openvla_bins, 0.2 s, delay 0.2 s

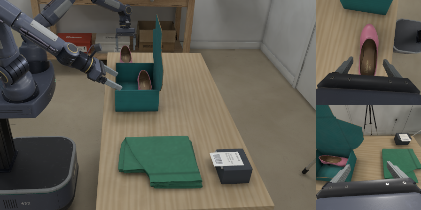R -170 -102 1383, 77 41 49, 24 54 -81, 110. L -194 -344 2042, 1 98 18, -99 4 -15, 90. Base. Camera 926, 5 -84 -54

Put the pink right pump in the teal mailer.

128 128 128 128 128 128 255 129 142 131 129 129 127 132 128 128 128
